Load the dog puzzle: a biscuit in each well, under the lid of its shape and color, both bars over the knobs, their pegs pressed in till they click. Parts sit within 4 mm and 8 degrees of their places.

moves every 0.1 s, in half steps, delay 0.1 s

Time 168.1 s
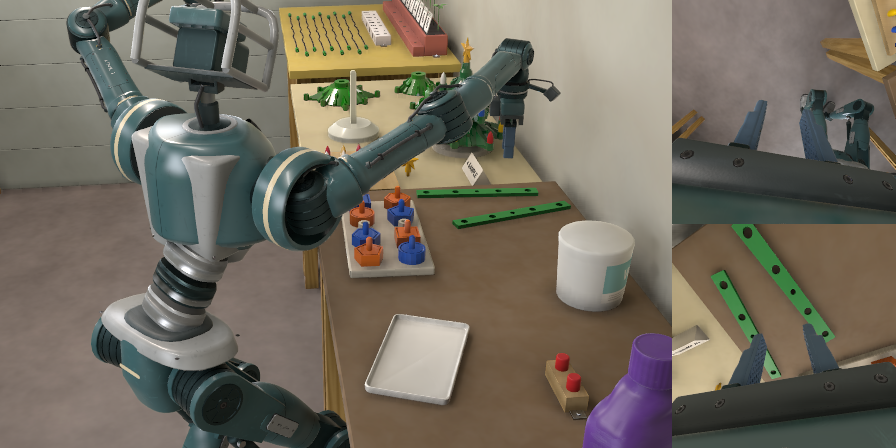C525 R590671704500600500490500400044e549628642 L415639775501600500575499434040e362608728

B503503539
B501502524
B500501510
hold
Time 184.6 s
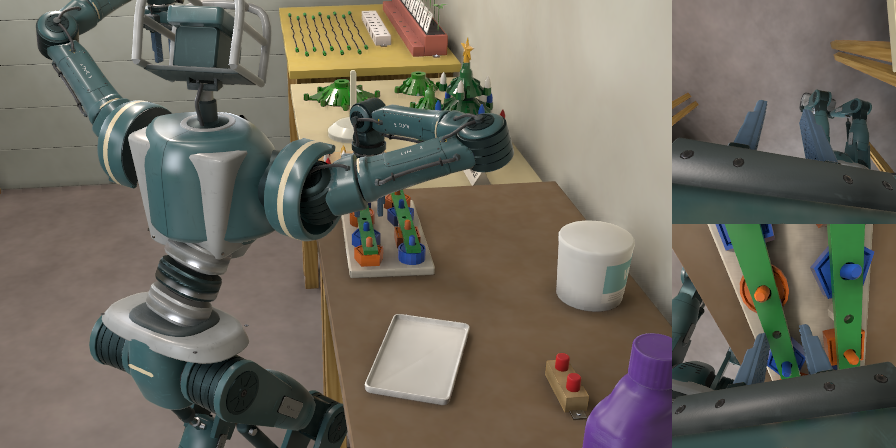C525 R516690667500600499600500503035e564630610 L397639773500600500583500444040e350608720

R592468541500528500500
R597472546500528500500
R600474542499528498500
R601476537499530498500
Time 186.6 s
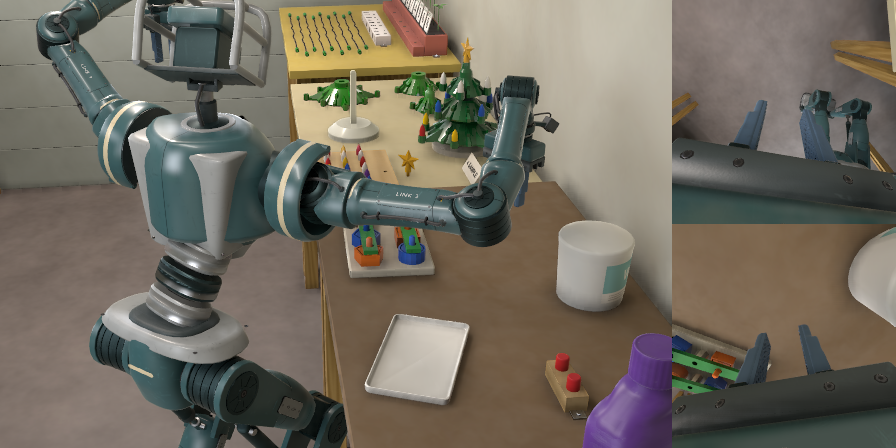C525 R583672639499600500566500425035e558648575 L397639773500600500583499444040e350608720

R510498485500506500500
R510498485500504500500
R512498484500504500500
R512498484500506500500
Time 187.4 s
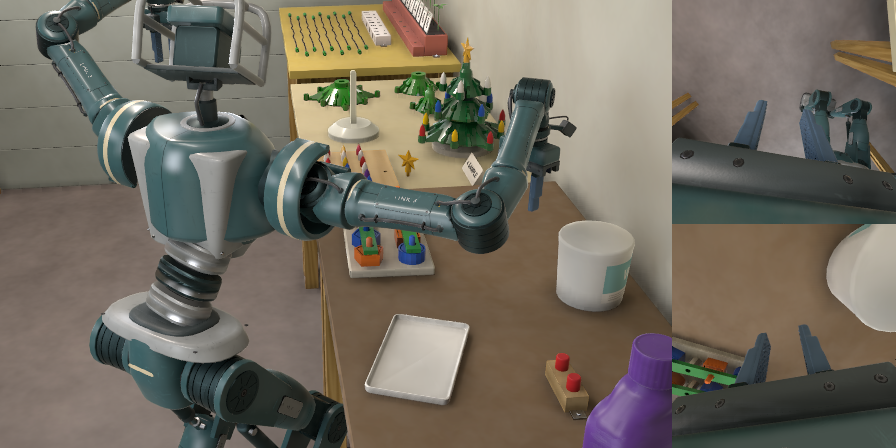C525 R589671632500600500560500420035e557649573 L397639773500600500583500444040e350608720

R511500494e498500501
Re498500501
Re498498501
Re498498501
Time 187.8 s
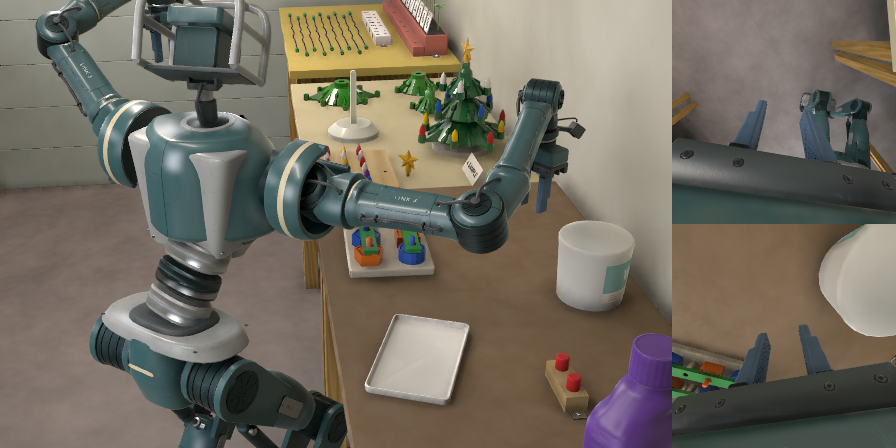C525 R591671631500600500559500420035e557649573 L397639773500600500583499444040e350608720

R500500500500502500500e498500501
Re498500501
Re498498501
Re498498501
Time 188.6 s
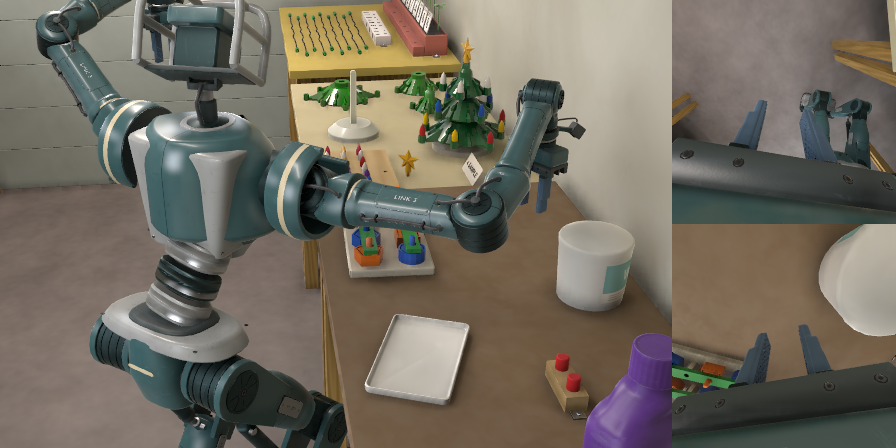C525 R591671631500600500559500419035e557649573 L397639773500600500583499444040e350608720

hold
B500499499
B497496493
B492490481
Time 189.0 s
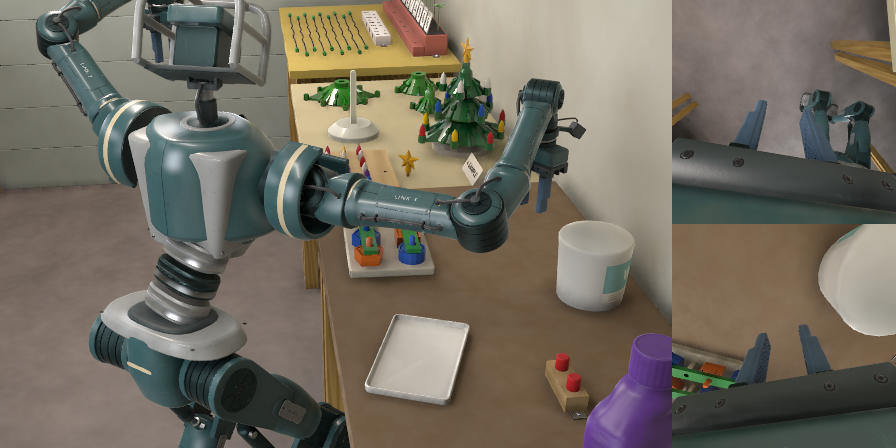C525 R592671630500600499558500419035e557649573 L398639773500600500583499444040e350608720

B487482468
B482475456
B478470447
B475468442
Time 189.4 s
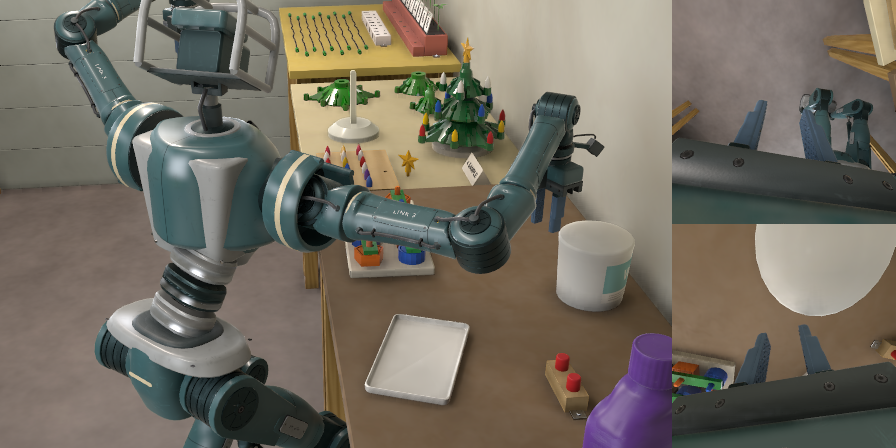C525 R594671606500600499550500413035e554649555 L415639767500600499577499436040e360608719

B474467440
B475468442
B478471447
B482476456
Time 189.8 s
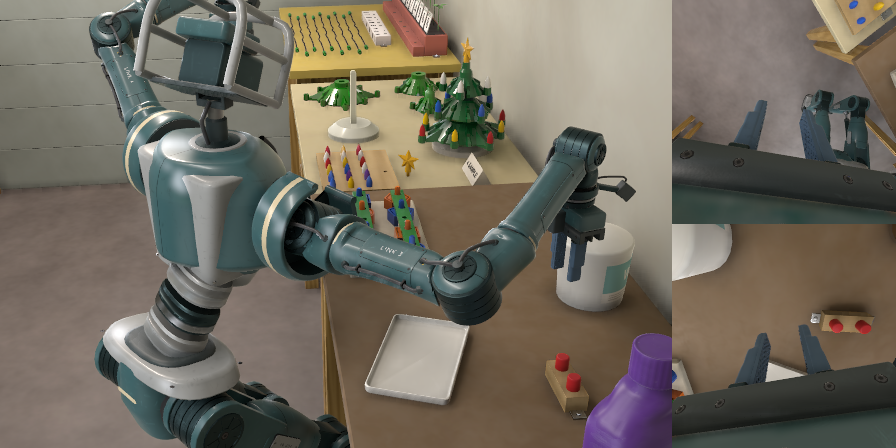C525 R592671563500600500535500406035e544649520 L443638752500600500565500424040e381608714

B487482468
B492490481
hold
hold
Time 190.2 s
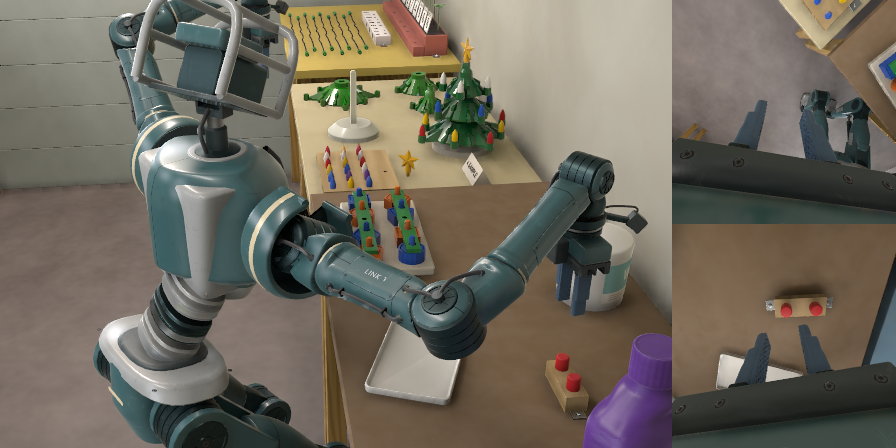C525 R588671542499600500527500404035e535649500 L455638743500600500558500419040e392608710

hold
hold
hold
hold
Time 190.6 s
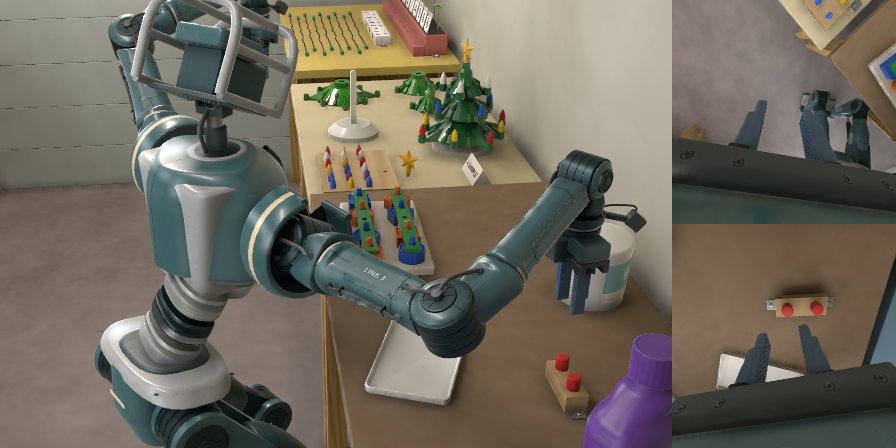C525 R588671543499600500527500404035e535649500 L455639743500600500558500419040e392608710

R500518496
R500536491
R498548492
R498550496
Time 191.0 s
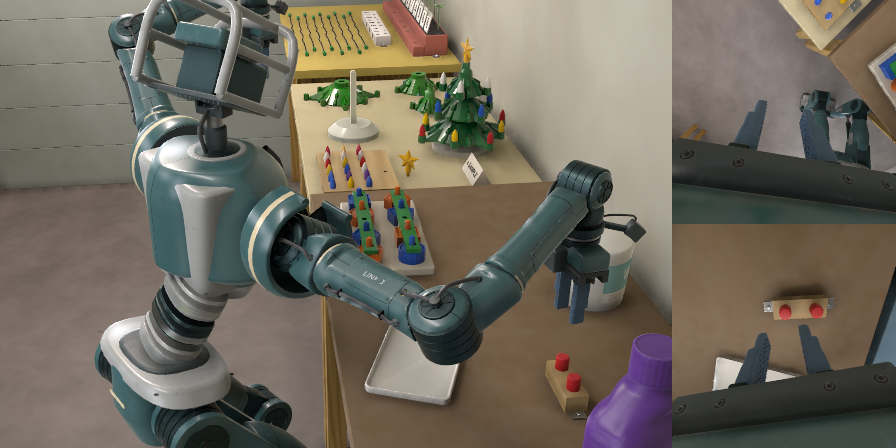C525 R588676542499600500527500404035e534651499 L455639743500600500558500419040e392608710

R499552498
R500552500
R500552500
R500552500
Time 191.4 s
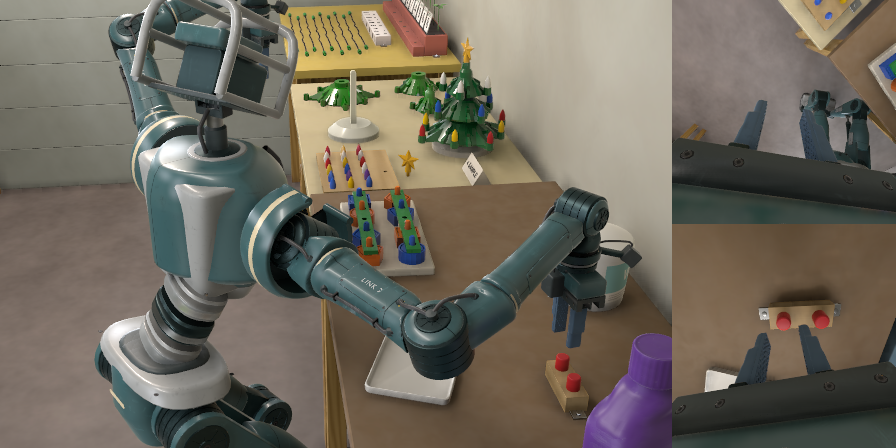C525 R588686541499600500527500404035e532656498 L455639743500600500558500419040e392608710

R500548500
R500542500e492502493
R500534500e492496493
R499524498
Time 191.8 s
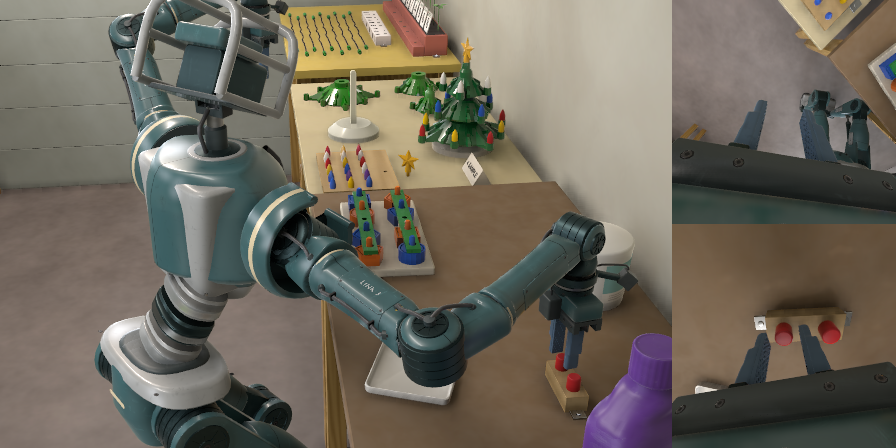C525 R588696541499600500527500404035e530658496 L455639743500600500558500419040e392608710

R500512500
R500504500
hold
R500500500499500498465
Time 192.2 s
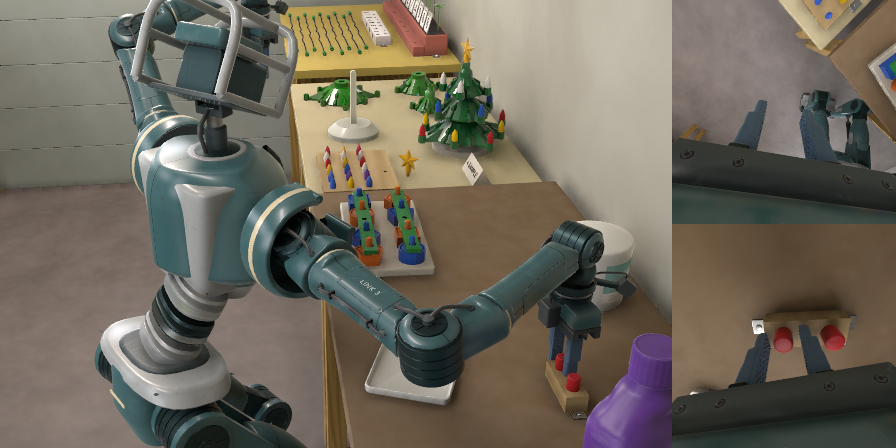C525 R588698541499600500527500404035e529657496 L455639743500600500558500419040e392608710

hold
hold
hold
hold
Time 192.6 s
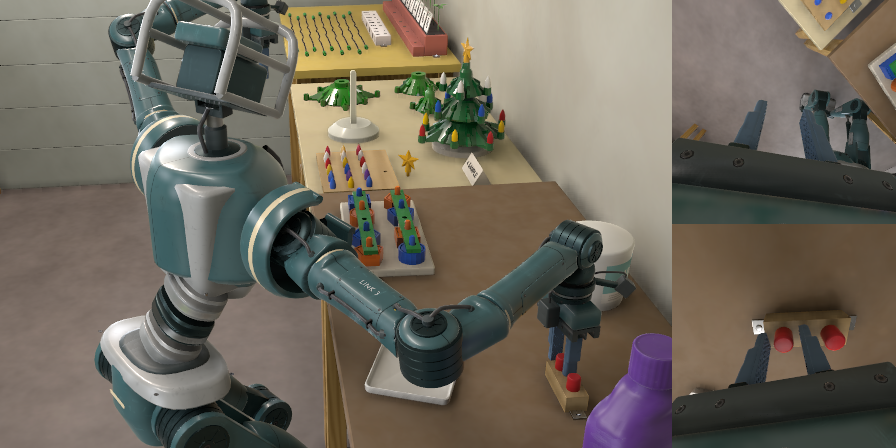C525 R588698541500600499527499404035e529658496 L455639743500600500558500419040e392608710

hold
hold
hold
R500496500
R500480500
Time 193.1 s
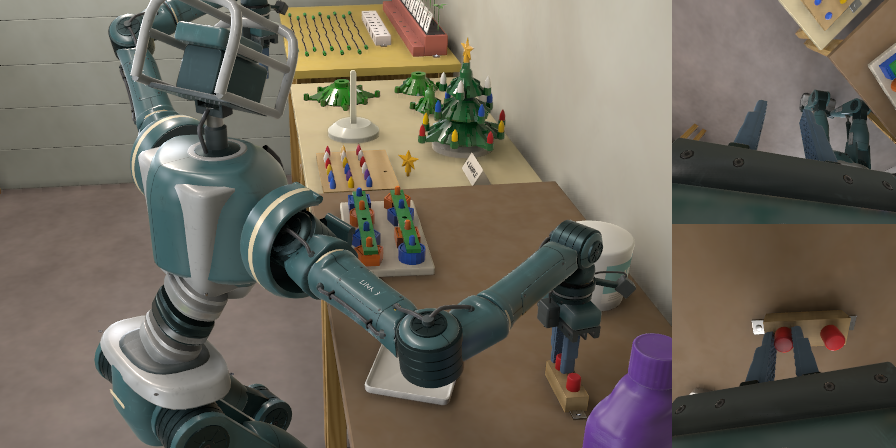C525 R588698541500600499527499404020e529658496 L455639743500600500558500419040e392608710

R499462503
R495452521
R489452542
R483458575
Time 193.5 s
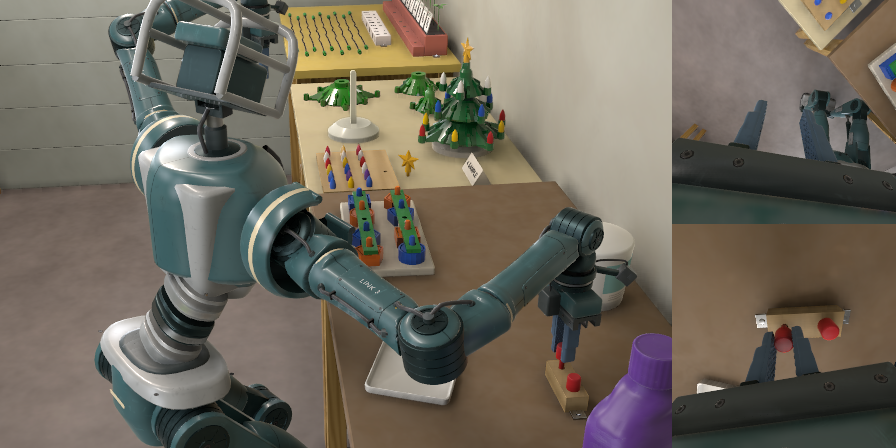C525 R587692542500600499526499404020e531656496 L455639743500600500558500419040e392608710

R481468592501500502500
R480476603
R481478605
R479480604
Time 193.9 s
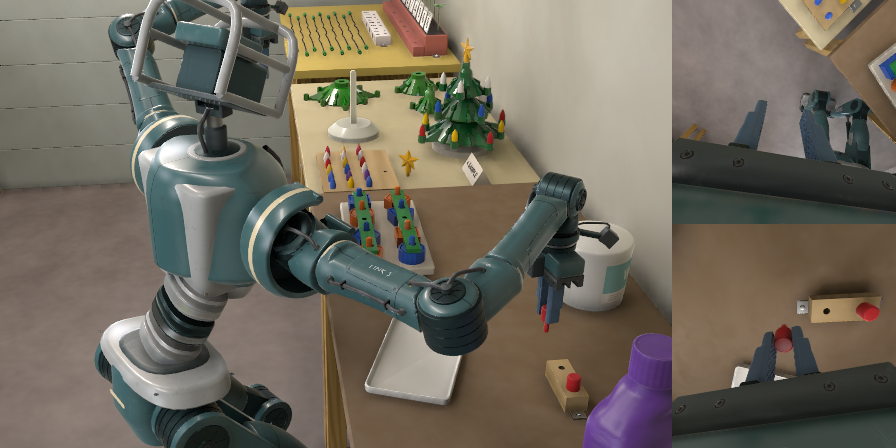C525 R584685560500600499527499404020e538648503 L455639743500600500558500419040e392608710

R479482604e541450555
R477486605e537444562
R474486604e536448567
R471486604
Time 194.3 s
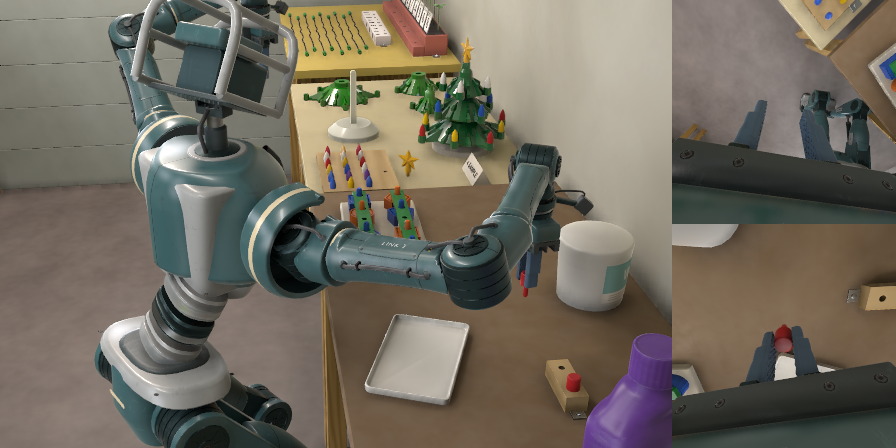C525 R579681582500600499527499404020e547637515 L455639743500600500558500419040e392608710

R469488603
R466490602
R463490601
R461492600e516464585
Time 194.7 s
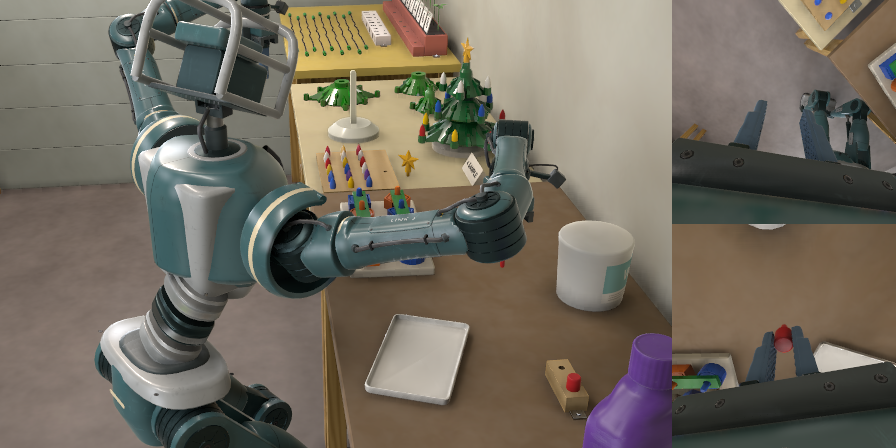C525 R572679603500600499527499404020e553629530 L455639743500600500558500419040e392608710

R457494598e512468586
R454494597e508472587
R451496594e504476588
R446498594e498480590
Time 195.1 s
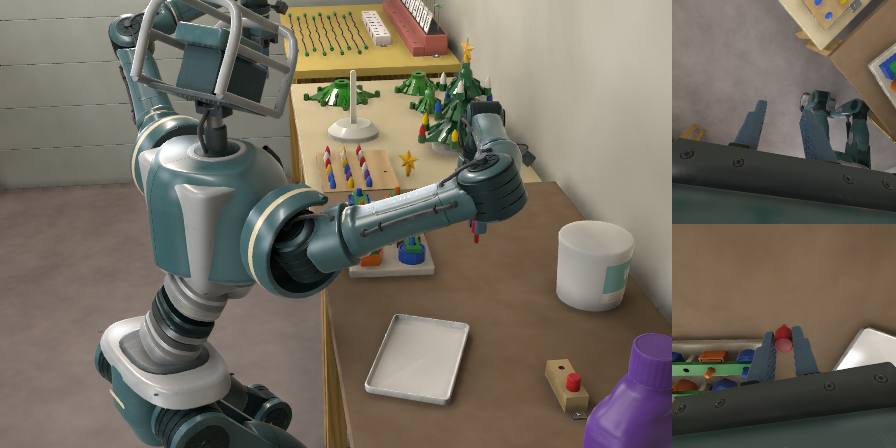C525 R563677623500600499527499404020e556622549 L455639743500600500558500419040e392608710

R443498594e494484591
R442502592e490488592
R442504590e484490590
R441508588e480496590
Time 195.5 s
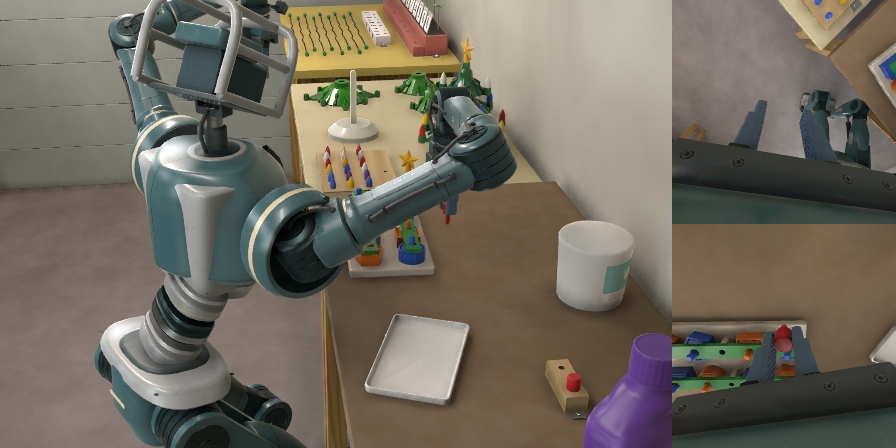C525 R551677643500600499527499404020e555618568 L455639743500600500558500419040e392608710

R440510587e476498590
R444516582
R451522574
R467528554
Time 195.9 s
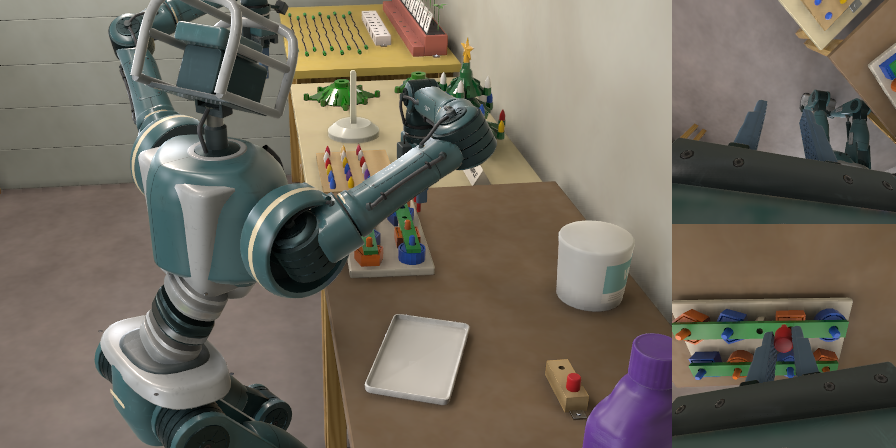C525 R538680660500600499527499404020e550618587 L455639743500600500558500419040e392607710

R484530529
R496520509
R499508503
hold
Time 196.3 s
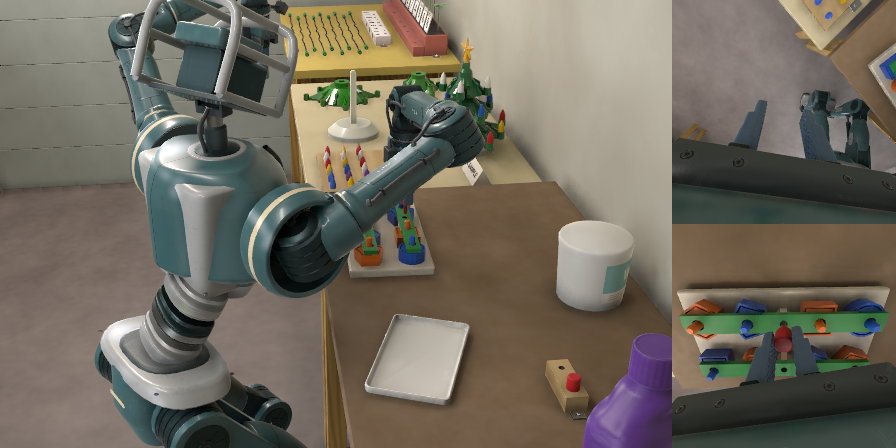C525 R534685668500600499527499404020e548621594 L455639743500600500558500419040e392608710

hold
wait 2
R499506498
R499512498
R499518498
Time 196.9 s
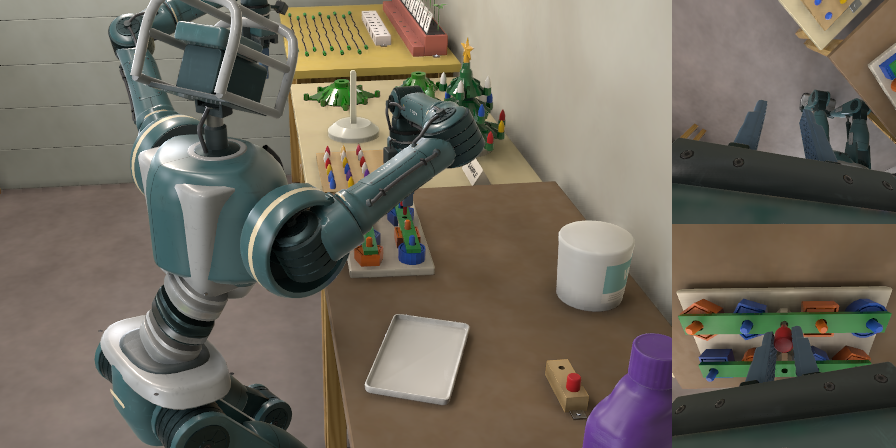C525 R534686668500600499527499404020e548621595 L455639743500600500558500419040e392608710

R500520500
R500522500
R500522500
R500528500
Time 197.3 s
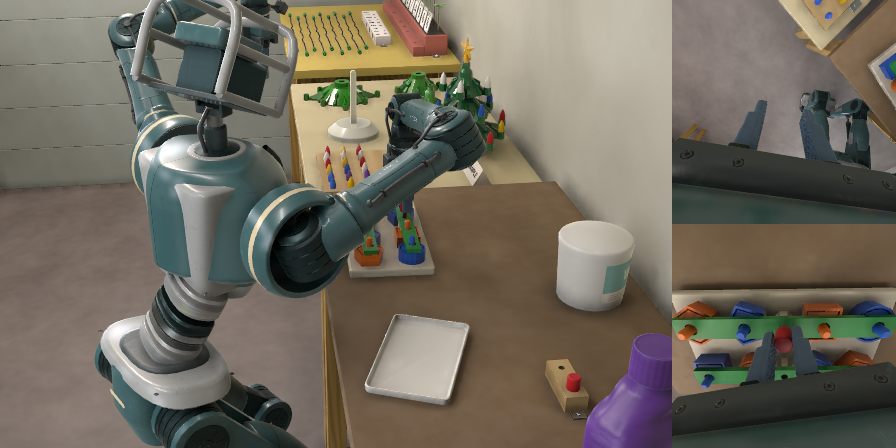C525 R534689668500600500527500404020e548623595 L455638743500600500558500419040e392608710

R500534500
R502534499
R502536499
R502530499
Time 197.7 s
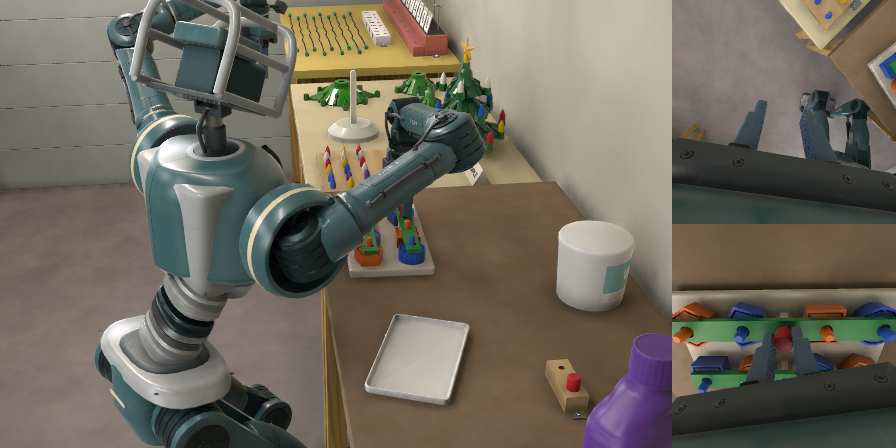C525 R533691668500600500527500404020e549624595 L454638743500600500558500419040e392607710

R502520499
R502518499
hold
hold
R502528499
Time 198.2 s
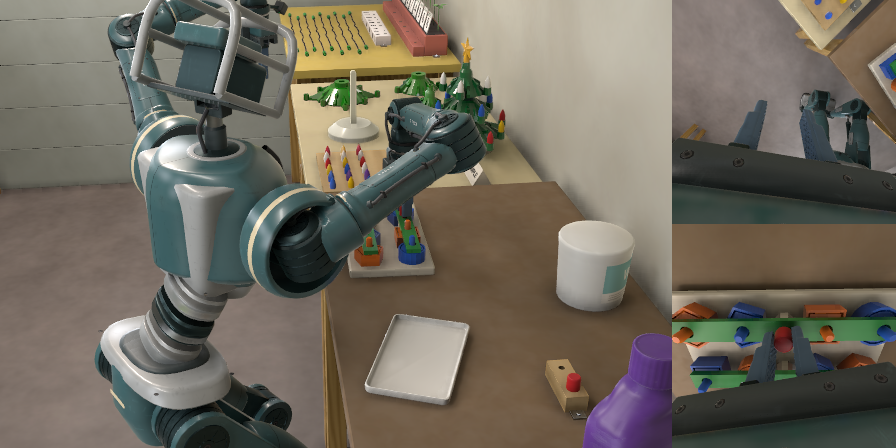C525 R533691668500600500527500404020e549624595 L454639743500600500558500419040e392608710

R502538499e499508507
R502546499e501512506
R502554499
R502544499
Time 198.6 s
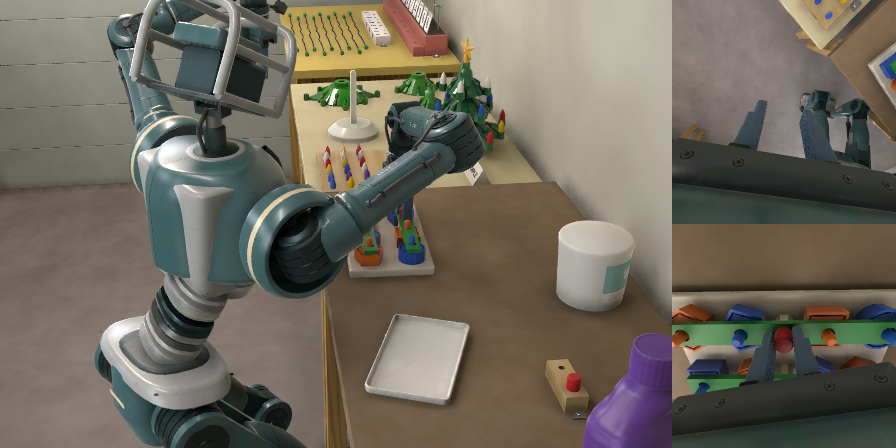C525 R533693668500600500527500404021e548624595 L454638743500600500558500419040e392608710

hold
R502526499
R502514499
R502510499498500501500
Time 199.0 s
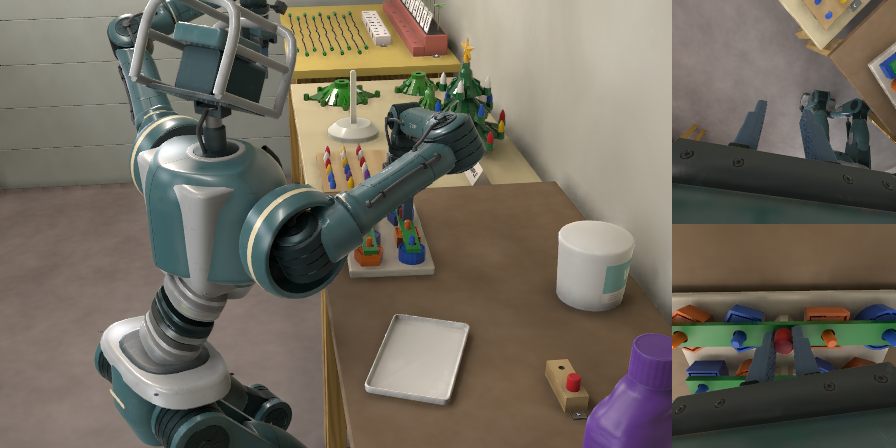C525 R533694668500600500527500404020e548625596 L454639743500600500558500419040e392608710

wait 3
R502506499
R502504499
hold
hold
R502500499
R502498499
hold
hold
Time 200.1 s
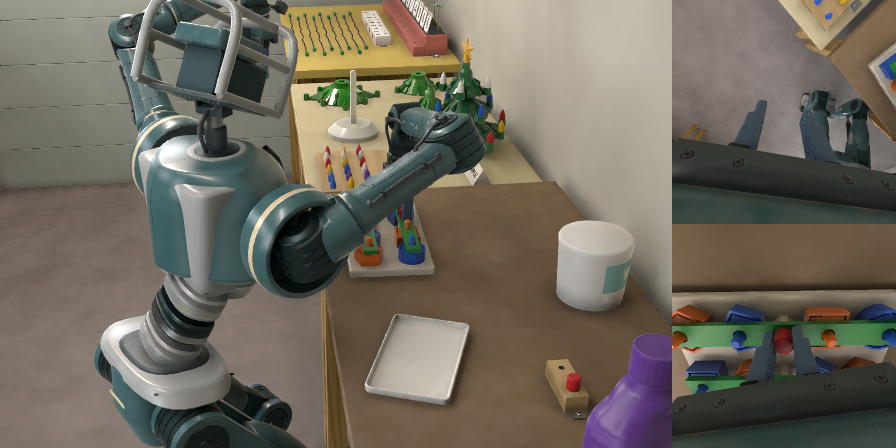C525 R533694668500600500527500404020e549624595 L455639743500600500558499419040e392608710

R502500499500500500513
hold
hold
R500498500
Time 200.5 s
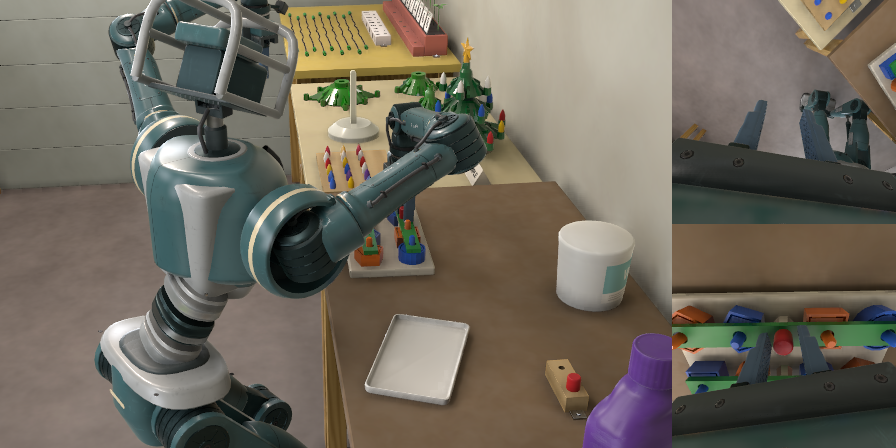C525 R534694668500600500527500404033e549624595 L455638743500600500558500419040e392608710

R499480498
R502458492499502498500
R521448466499506498500
R540452438499510498503
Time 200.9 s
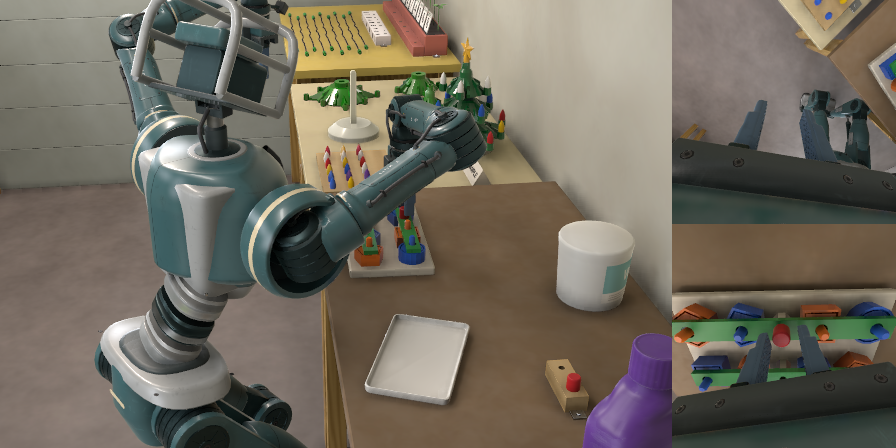C525 R534688667501600499526499403033e548623594 L455639743500600500558499419040e392608710

R556462418501512497500e523476411
R564472412501514497500e522480405
R569480409501516497500e519490404
R569484409501516497500e514498404
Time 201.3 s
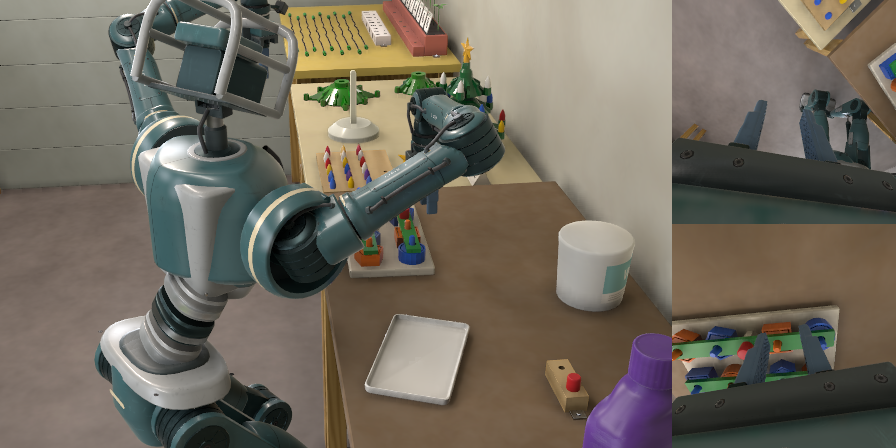C525 R546681650502600500517500401036e553618578 L455638743500600499558499419040e392608710

R568488407500514496500e511504406
R566490406500514496500e505506407
R565492404498514496500
R561494402498516496500
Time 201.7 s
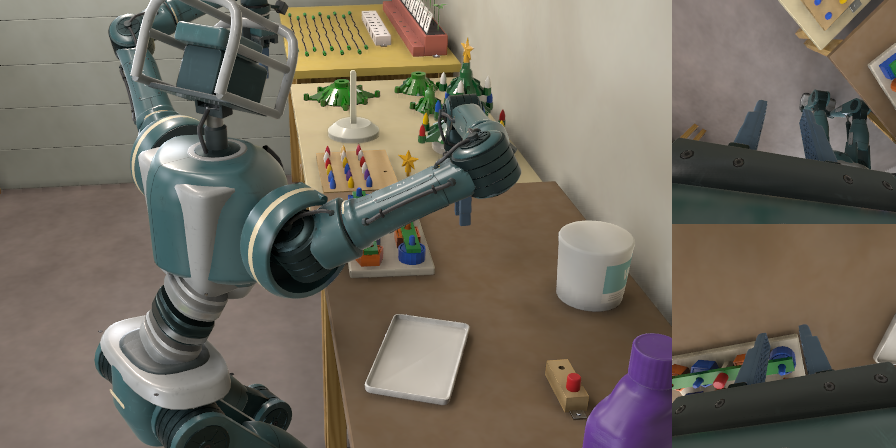C525 R560678631505600500506500400036e555618558 L455639743500600500558499419040e392608710

R557496399500516496500
R554498397500514496500e487522407
R550500394498514496500e482526412
R545500392498516496500e477528415
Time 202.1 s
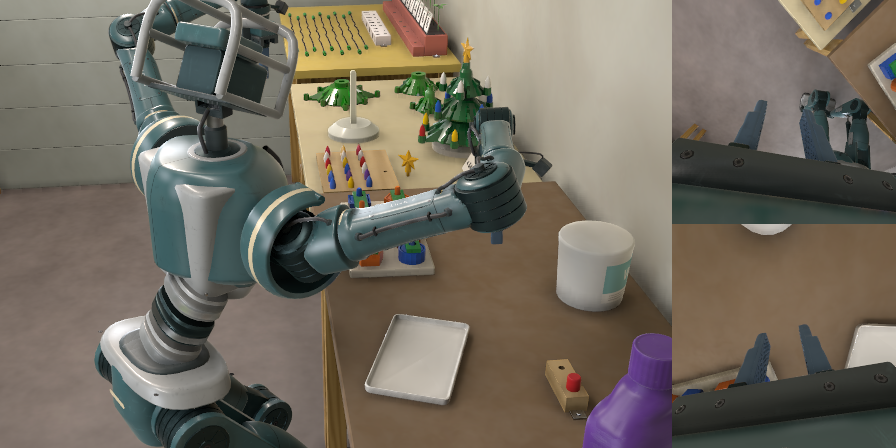C525 R573677610508600500496500400036e554623538 L455638743500600500558499419040e392608710

R539504391498516496500
R535504391498514496500
R529506389498514496500
R526506387498516496500
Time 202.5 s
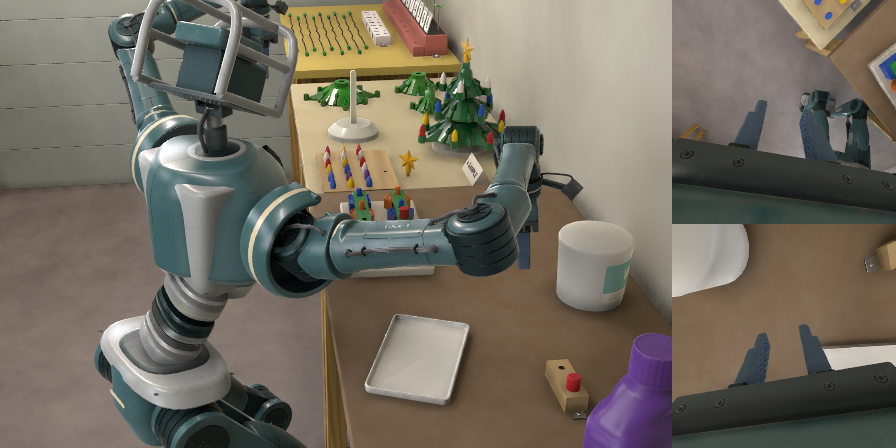C525 R581678587510600498485500401036e549630520 L455639743500600499558499419040e392608710

R521508387497516495500
R518512386497516495500
R514514386498514496500
R511514385498514496500
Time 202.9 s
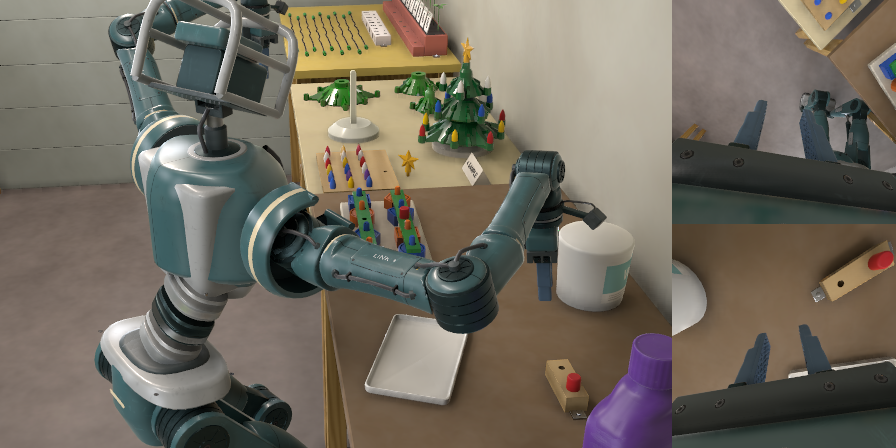C525 R585680563513599496474500404036e540643505 L455639743500600499558499419040e392608710

R509518384498516496500
R508522387498516496500
R509528393498514496500
R510530404496512497500
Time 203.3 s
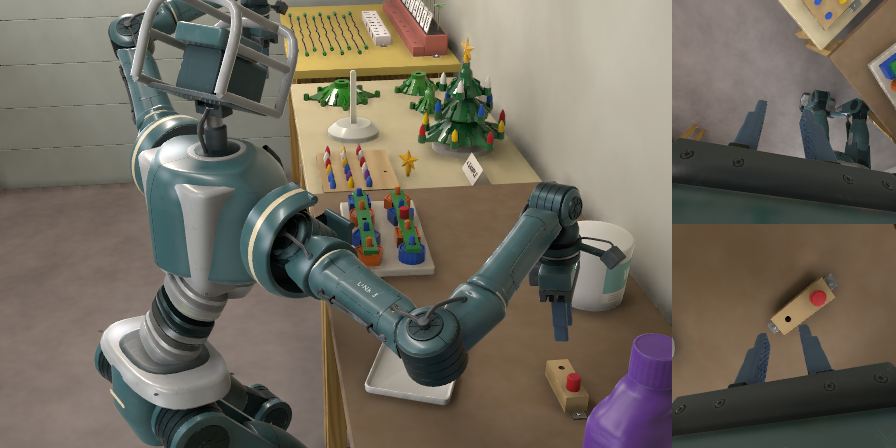C525 R587684540514599495464500407036e530657496 L455639743500600499558499419040e392608710

R510534434496508497500
R507534462
R504522486499502498500
hold
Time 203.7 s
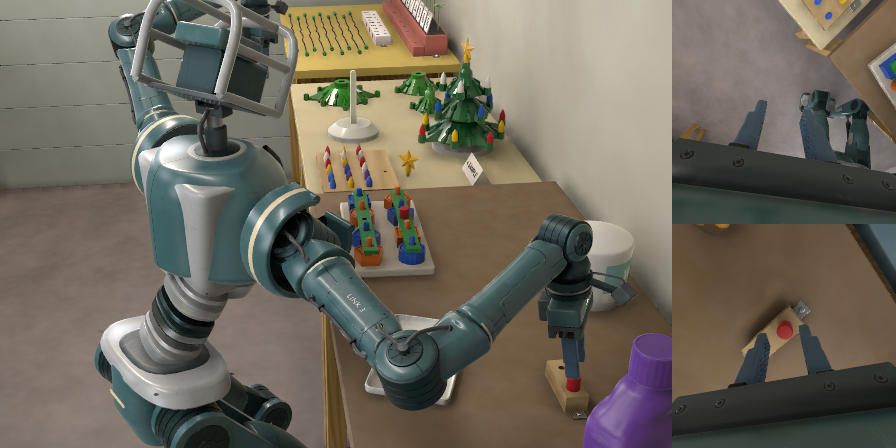C525 R589691528515599493459500409036e523664492 L455639743500600500558499419040e392608710

hold
hold
R500500500
hold
hold
R499500503
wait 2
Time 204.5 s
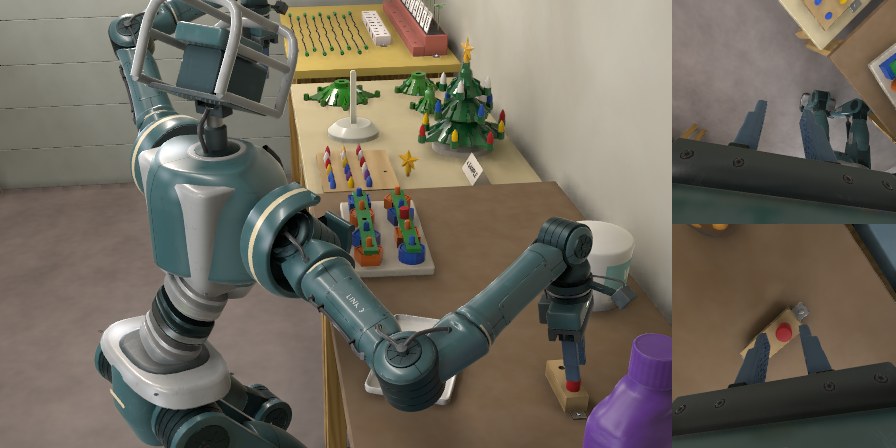C525 R589691528516598493459500409036e522664492 L455639743500600500558500419040e392608710

hold
R502518499
R504534498
R502538499
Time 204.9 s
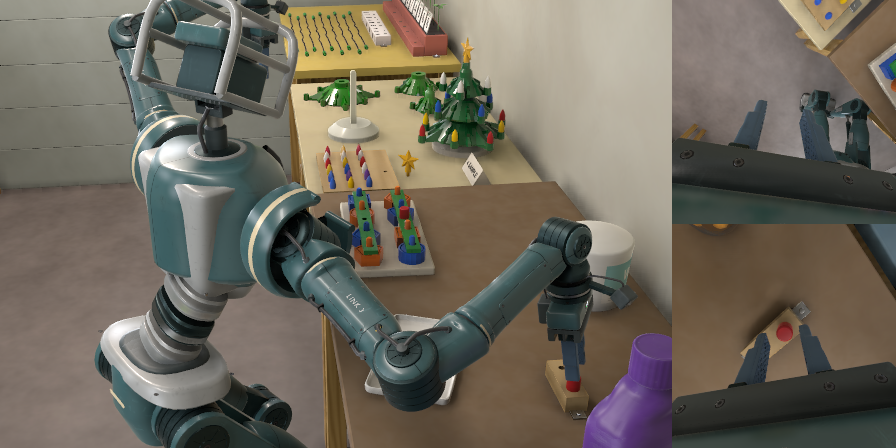C525 R589692528516598493459500409036e522664492 L455639743500600500558500419040e392608710

R500528500
R500514500
R500504500
R500500500
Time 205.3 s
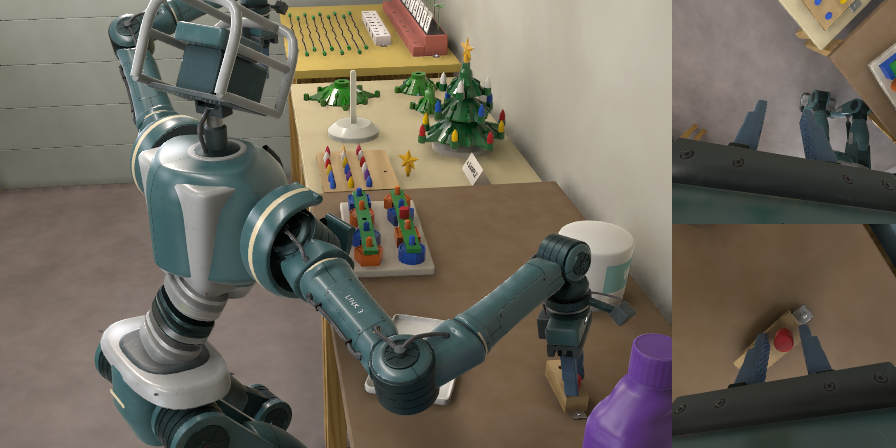C525 R589698528516598493459500409036e521665491 L455639743500600500558500419040e392608710

R500500500498500501464
hold
hold
hold
hold
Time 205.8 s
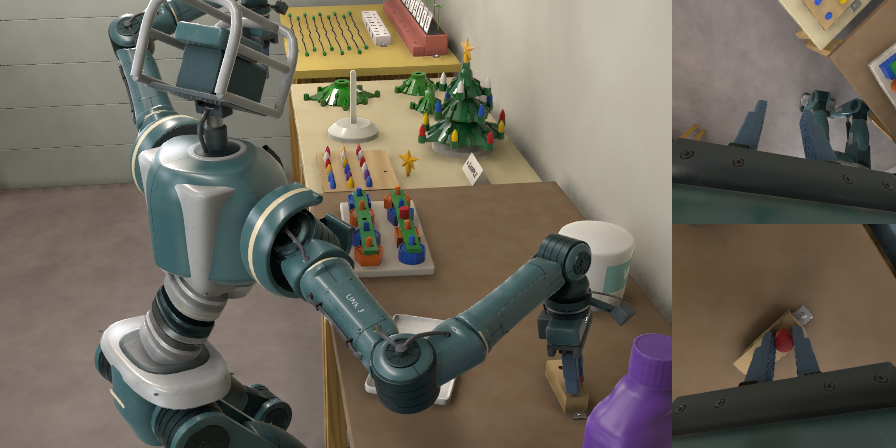C525 R590698528515598492459499409020e521665492 L455639743500600500558500419040e392608710

hold
R500488500
R500468500
R495454512500498500500
